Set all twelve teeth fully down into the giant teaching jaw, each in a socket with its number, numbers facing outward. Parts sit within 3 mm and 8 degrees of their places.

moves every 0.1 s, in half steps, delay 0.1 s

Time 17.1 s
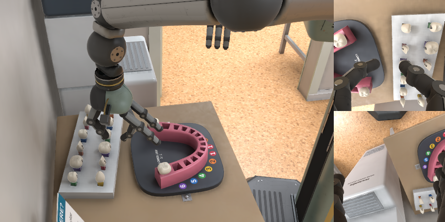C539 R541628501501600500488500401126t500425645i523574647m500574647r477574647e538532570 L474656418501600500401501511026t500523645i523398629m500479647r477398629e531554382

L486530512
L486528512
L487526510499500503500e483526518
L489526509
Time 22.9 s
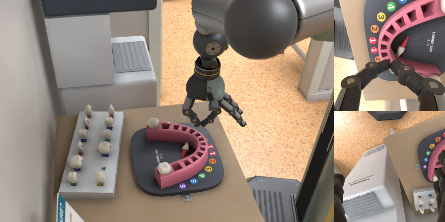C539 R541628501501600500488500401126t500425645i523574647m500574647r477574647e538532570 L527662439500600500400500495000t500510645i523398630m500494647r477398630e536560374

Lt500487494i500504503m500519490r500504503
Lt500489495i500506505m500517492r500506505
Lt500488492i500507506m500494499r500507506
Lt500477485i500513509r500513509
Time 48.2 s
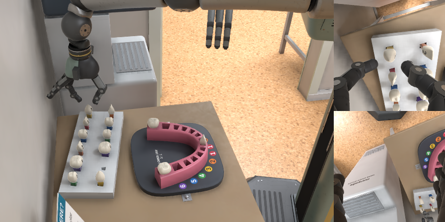C539 R541628501501600500488500401126t500425645i523574647m500574647r477574647e538531570 L446673476500600500598500482032t500526645i523397629m500476646r477398629e514578451

hold
hold
hold
L506508500500502500500
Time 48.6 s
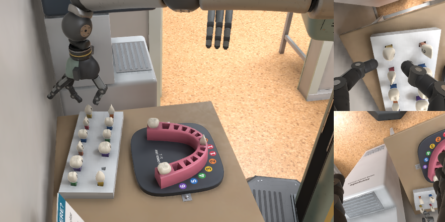C539 R541628501501600500488500401126t500425645i523574647m500574647r477574647e538531570 L446673476500600500598500482032t500526645i523397629m500476646r477398629e513578449

L504518500
L504526500500502500500
L505530502
L504526500
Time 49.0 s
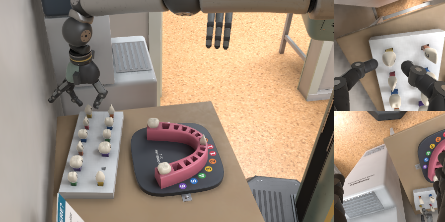C539 R541628501501600500488500401126t500425645i523574647m500574647r477574647e538531570 L446678476501600500598500480032t500526645i523397629m500476646r477398629e514581453

L504516500
L506508498
hold
hold
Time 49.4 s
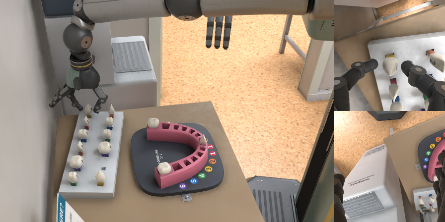C539 R541628501501600500488500401126t500425645i523574647m500574647r477574647e538531570 L446681476500600500598500480032t500526645i523397629m500476646r477398629e516586456

L507498497
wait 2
Lt500499500m500501500
L510498498t500496500m500504500
hold
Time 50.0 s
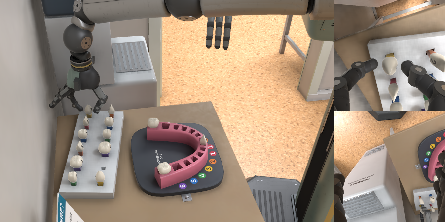C539 R541628501501600500488500401126t500425645i523574647m500574647r477574647e538531570 L446681476500600500598500480031t500526645i523397629m500476646r477398629e516586456

Lt500496500m500504500
L506496500t500496500m500504500
Lt500496500m500504500
Lt500496500m500504500
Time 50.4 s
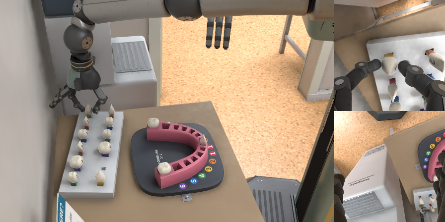C539 R541628501501600500488500401126t500425645i523574647m500574647r477574647e538531570 L446681476500600500598500480022t500521644i523397629m500481646r477398629e516586455

Lt500496500m500504500
Lt500497499m500506498
L506494498t500490496i500505504m500518493r500505504
L506482498t500482492i500506505m500528486r500506505
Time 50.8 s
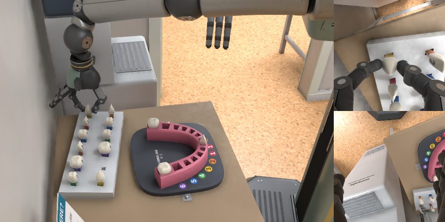C539 R541628501501600500488500401126t500425645i523574647m500574647r477574647e538531570 L446681476500600500598500480018t500519645i523397629m500483646r477398630e516586456

L508466499t500480491i500506505m500530484r500506505
L508440499t500479490i500506505m500531483r500506505
L509420496500502500500t500478490i500506505r500507505
L520420490i500507505m500531483r500507505
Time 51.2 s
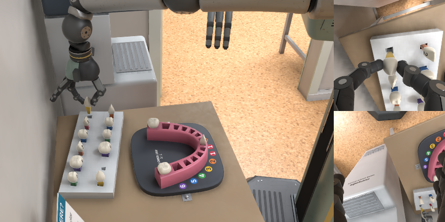C539 R541628501501600500488500401126t500425645i523574647m500574647r477574647e538531570 L446672476500600500598500480015t500518644i523405635m500485646r477405636e514580452

L537436480500504500500i500507504m500532482r500507504
L558460468500508500500t500478490i500507504m500533482r500507504
L578480457500512500500i500507504r500507504e504470384
L593492451500514500500i500507504r500507504e514466386
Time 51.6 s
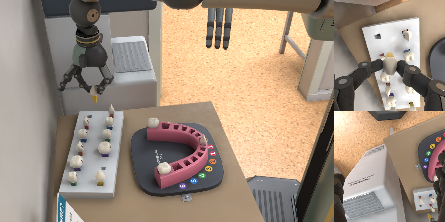C539 R541628501501600500488500401126t500425645i523574647m500574647r477574647e538531570 L455661471499600500597501476015t500517644i523413641m500485646r477414641e512568431

L604498447502514499500e523470391
L609500445501516497500i500505502r500504502e528482400
L607500445499516498500e532494409
L603500445499516498500i500503501r500502501e536498414
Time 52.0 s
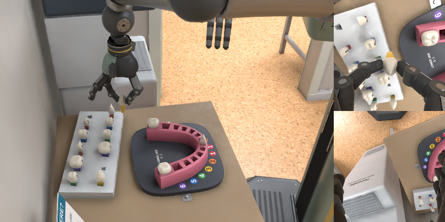C539 R541628501501600500488500401126t500425645i523574647m500574647r477574647e538532570 L477660458499600500594501465015t500517644i523420644m500485646r477420644e517562405

L605500444499516498500e540500419
L605498444499516498500e545502419
L605498444499514498500e549502424
L607500444499514498500e553504429
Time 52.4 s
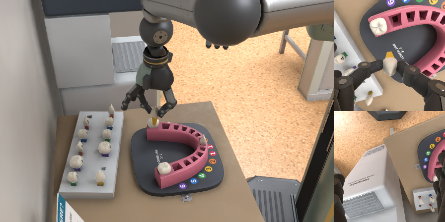C539 R541628501501600500488500401126t500425645i523574647m500574647r477574647e538532570 L500660446499600500589501454015t500517644i523422645m500485646r477421645e526562386

L603502445499516498500e556508432
L592504450500514500500e556508441
L580506459500512500500
L558506472499508498500
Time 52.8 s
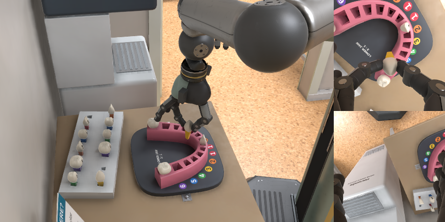C539 R541628501501600500488500401126t500425645i523574647m500574647r477574647e538532570 L521661434499600500584501445015t500517644i523422645m500485646r477421645e539563370

L534504484499504498500
L517502493
hold
hold
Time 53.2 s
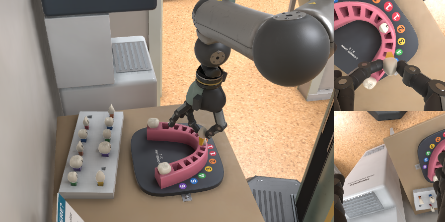C539 R541628501501600500488500401126t500425645i523574647m500574647r477574647e538532570 L527662431500600500582500443015t500517644i523422645m500485646r477421645e546565365

hold
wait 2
L499498503
L497498503
hold
